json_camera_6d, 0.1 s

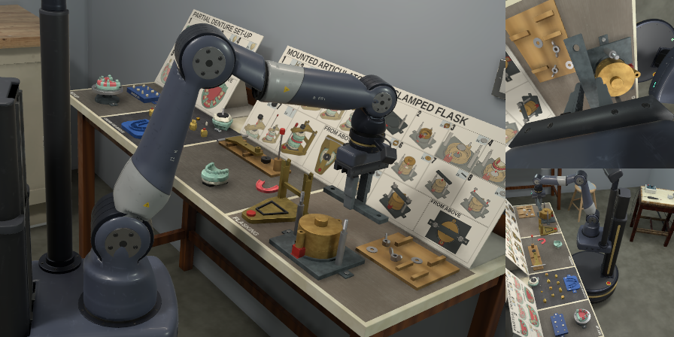R 210 66 1290, -10 91 40, -79 17 -58, 26. Base. Camera 690, 10 -91 -41
{"arm": {"position": [0.210, 0.066, 1.290], "rotation": [0.599, 0.375, -0.707, -0.795, 0.172, -0.582], "gripper": 0.026}, "base": [0.000, 0.000, 0.000]}

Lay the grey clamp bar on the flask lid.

{"arm": {"position": [0.164, 0.049, 1.275], "rotation": [0.599, 0.378, -0.706, -0.794, 0.166, -0.584], "gripper": 0.000}, "base": [0.000, 0.000, 0.000]}
